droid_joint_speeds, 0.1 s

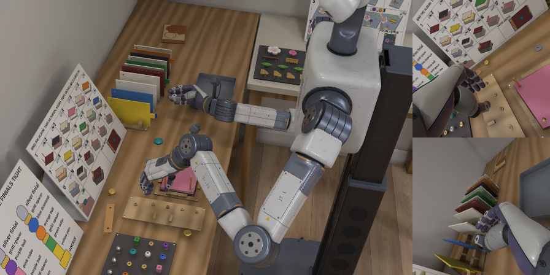R joints -8 0 -12 108 -64 -49 154, 556 -236 101, 98 12 -16, 9 -99 -15, 10, tips 15 34 124, 21 60 126, 4 59 125, -13 60 121, -28 62 109. L joints 26 45 -41 122 24 -82 51, 498 202 95, 0 0 -100, -100 0 0, 31, tips 15 -24 125, 21 -70 126, 4 -70 126, -12 -70 122, -28 -72 110. Torso joints 734. Base. Camera 230 1342 1325, 9 -75 -66, -98 -17 6

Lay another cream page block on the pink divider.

[0.36, 0.24, -0.28, -0.51, -0.35, -0.55, 0.42, 0.89, 0.000, 0.000, 0.000, 0.000, 0.000, 0.000, 0.000, 0.000, 0.000, 0.000, 0.000, 0.000, 0.000, 0.000, 0.000, -0.01, 0.02, 0.01, 0.02, 0.01, 0.01, 0.01, 0.68, 0.000, 0.000, 0.000, 0.000, 0.000, 0.000, 0.000, 0.000, 0.000, 0.000, 0.000, 0.000, 0.000, 0.000, 0.000, -0.001, 0.000, 0.000, 0.00]
